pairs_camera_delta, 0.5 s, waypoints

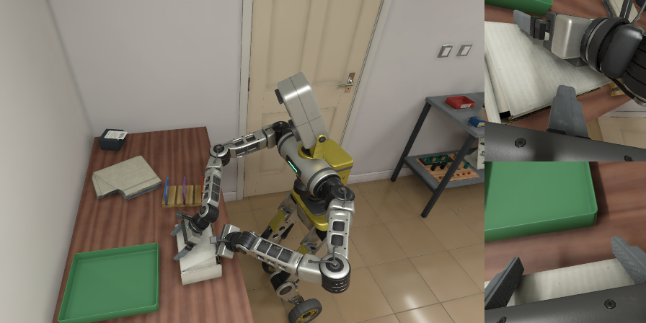R -269 337 1256, -68 66 30, -27 -62 74, 110. L -109 301 1189, -60 16 79, 26 -89 38, 0. Base. Camera 1159, 3 -77 -64

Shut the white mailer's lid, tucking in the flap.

R: position x=+0 y=-27 z=-6 rotation rx=-5.0 ry=+3.3 rz=+0.4 grip=+1 | L: position x=-6 y=+43 z=+27 rotation rx=+0.0 ry=+0.7 rz=-0.6 grip=+1 | base forward=+0 left=+0 turn_left=+0.0
